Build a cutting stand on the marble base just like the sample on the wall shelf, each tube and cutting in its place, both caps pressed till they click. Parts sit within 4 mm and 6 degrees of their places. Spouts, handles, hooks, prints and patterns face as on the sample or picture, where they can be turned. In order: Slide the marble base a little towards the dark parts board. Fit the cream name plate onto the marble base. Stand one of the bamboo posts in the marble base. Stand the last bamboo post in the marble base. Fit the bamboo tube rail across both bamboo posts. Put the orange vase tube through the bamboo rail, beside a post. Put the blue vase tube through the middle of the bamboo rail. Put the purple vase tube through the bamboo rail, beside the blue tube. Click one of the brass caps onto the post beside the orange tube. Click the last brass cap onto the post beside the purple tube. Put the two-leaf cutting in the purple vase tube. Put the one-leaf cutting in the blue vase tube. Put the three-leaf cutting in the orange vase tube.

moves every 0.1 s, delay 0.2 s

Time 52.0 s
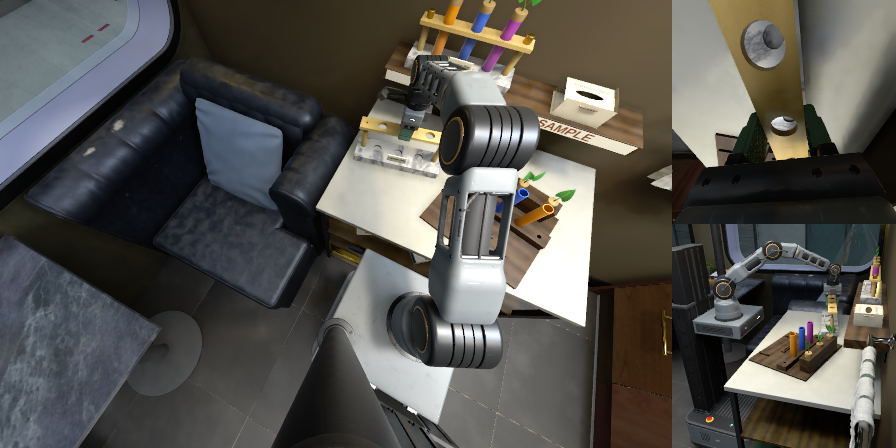C569 R558645386500600500527500596046e555565306

R501514500
R500518500
R500513500
hold
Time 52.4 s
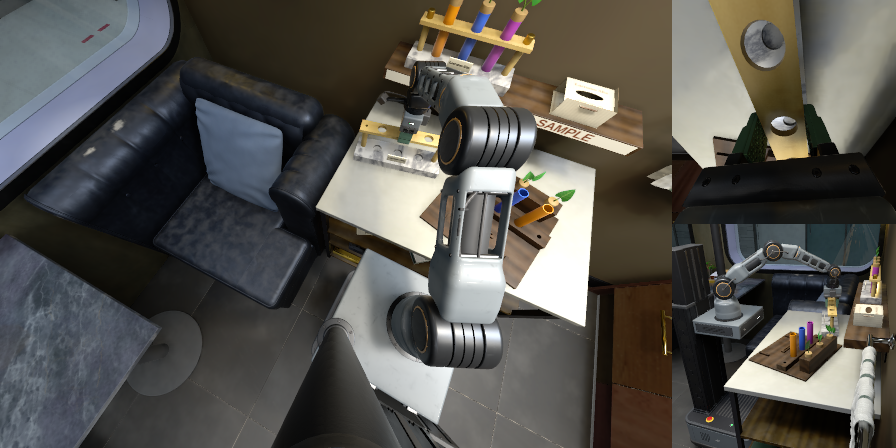C569 R558650386500600500527500596046e555567308

hold
R500501500500500500511
hold
hold
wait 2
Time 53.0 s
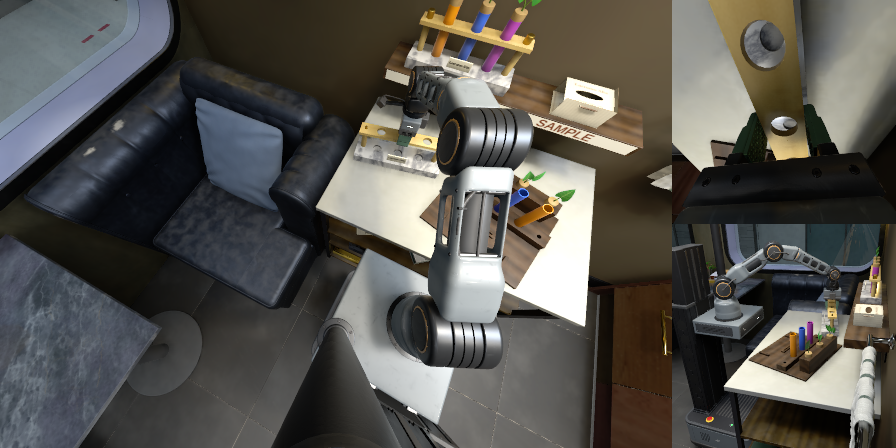C569 R558651386500600500527500596050e555568308

hold
hold
hold
R502492498500504500495
R505484496500508500500
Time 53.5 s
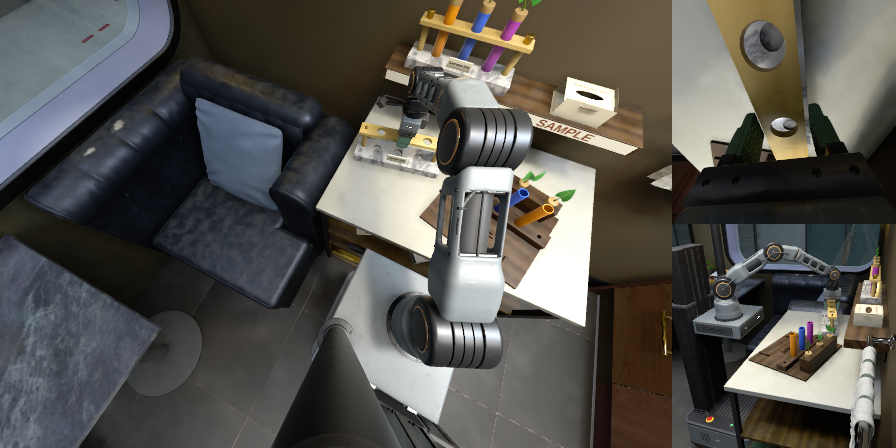C569 R558651386500600500527500596057e555568308

R513481490500513500500
R523484482500516501500
R533486475500517501500
R539488470500516500500
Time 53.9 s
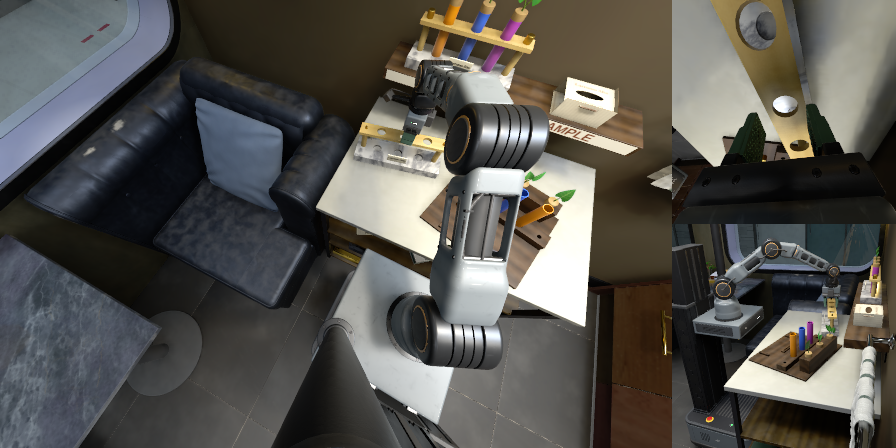C569 R563644381499600500544500590052e558561303

R541491468499513499500
R542492467499512500500
R542493467500513500500
R542493467500515500500
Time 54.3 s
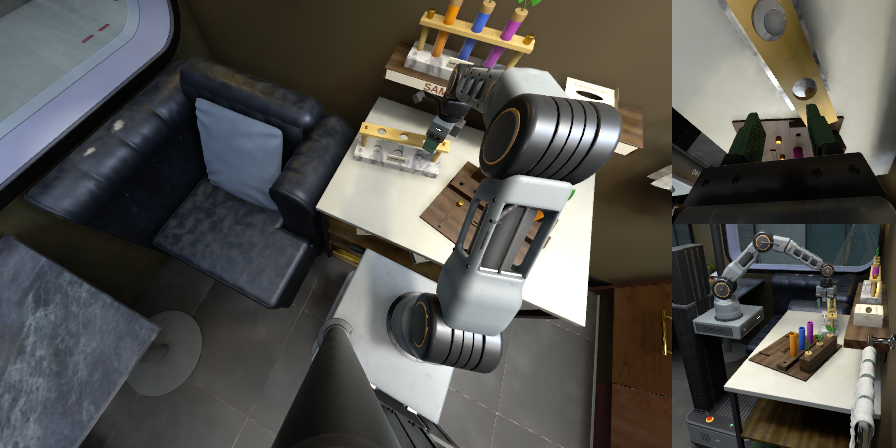C569 R581640368499600500562501579052e564552294

R542494467499516500500
R542494467499517500500
R542494467500517499500
R542494467500517499500
